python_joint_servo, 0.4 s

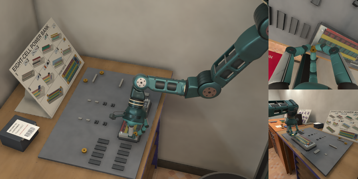R joints -15 24 74 38 -85 109, 500 182 59, -1 -1 -100, -4 -100 1, 16, tips 0 -16 152, 14 8 153, -14 8 152. Torso joints 833. Base. Camera 183 1149 1267, 23 -69 -68, -95 -31 0
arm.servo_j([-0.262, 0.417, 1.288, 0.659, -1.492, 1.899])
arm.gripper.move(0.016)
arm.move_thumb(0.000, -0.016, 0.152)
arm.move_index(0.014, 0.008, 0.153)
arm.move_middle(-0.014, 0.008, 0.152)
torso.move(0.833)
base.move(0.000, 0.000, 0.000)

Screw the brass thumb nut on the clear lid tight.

arm.servo_j([-0.363, 0.278, 1.507, 0.212, -1.120, 2.815])
arm.gripper.move(0.001)
arm.move_thumb(0.000, -0.006, 0.148)
arm.move_index(0.000, -0.002, 0.145)
arm.move_middle(-0.003, 0.002, 0.146)
